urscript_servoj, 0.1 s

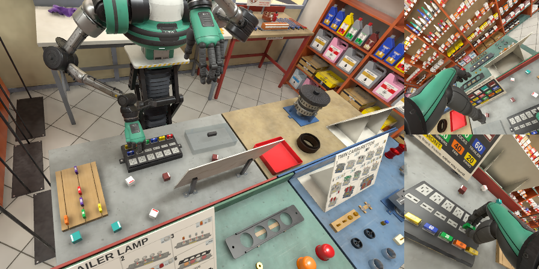R joints -12 45 -26 122 6 -60 48, 357 -212 74, 0 -1 -100, 100 -1 0, 4, tips 15 36 124, 23 55 125, 6 55 125, -10 42 56, -22 42 51. L joints 97 0 -59 76 52 -108 61, 490 -85 555, 0 0 -100, -100 0 0, 96, tips 15 12 123, 21 -106 124, 4 -106 125, -13 -107 122, -28 -104 102. Torso joints 441. Base. Camera 940 -365 871, -52 43 -74, 45 87 19
servoj([-0.2128, 0.7912, -0.4456, 2.1327, 0.1002, -1.0550, 0.8293]) # right
rq_move(244) # right
set_thumb([0.015, 0.036, 0.124]) # right
set_index([0.023, 0.055, 0.125]) # right
set_middle([0.006, 0.055, 0.125]) # right
set_ring([-0.010, 0.042, 0.056]) # right
set_little([-0.022, 0.042, 0.051]) # right
servoj([1.6936, 0.0047, -1.0279, 1.3328, 0.8994, -1.8904, 1.0674]) # left
rq_move(0) # left
set_thumb([0.015, 0.012, 0.123]) # left
set_index([0.021, -0.106, 0.124]) # left
set_middle([0.004, -0.106, 0.125]) # left
set_ring([-0.013, -0.107, 0.122]) # left
set_little([-0.028, -0.104, 0.102]) # left
set_torso([0.441])
set_base([0.000, 0.000, 0.0000])

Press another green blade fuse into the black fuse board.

servoj([-0.2501, 0.7810, -0.4391, 2.1374, 0.0262, -1.0215, 0.8656]) # right
rq_move(255) # right
set_thumb([0.016, 0.050, 0.119]) # right
set_index([0.022, 0.048, 0.123]) # right
set_middle([0.006, 0.049, 0.122]) # right
set_ring([-0.011, 0.042, 0.056]) # right
set_little([-0.021, 0.042, 0.051]) # right
servoj([1.6937, 0.0048, -1.0278, 1.3340, 0.8995, -1.8911, 1.0682]) # left
